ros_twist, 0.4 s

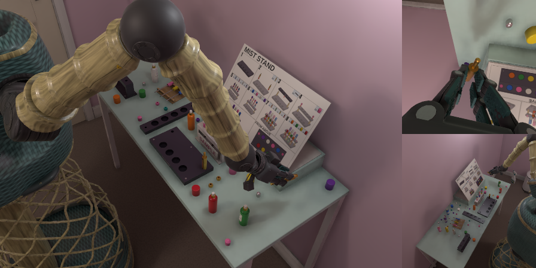R 659 -612 947, 69 -14 -71, 20 98 0, 16. Base. Camera 25 -1104 1901, 39 59 -71, 83 -55 0

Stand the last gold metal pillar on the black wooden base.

twist: {linear: {x: -0.182, y: 0.130, z: 0.011}, angular: {x: 0.03, y: 0.17, z: 0.11}}
gripper: {position: 0.000}
cmd_vel: {linear: {x: 0.000, y: 0.000}, angular: {z: 0.000}}
